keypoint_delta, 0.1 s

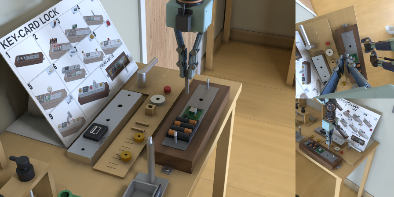R 86 530 901, 0 100 0, 91 0 -41, 8. Base. Camera 668, -2 56 83, 100 3 0

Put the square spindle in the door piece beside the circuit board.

R530503503509500496495500502
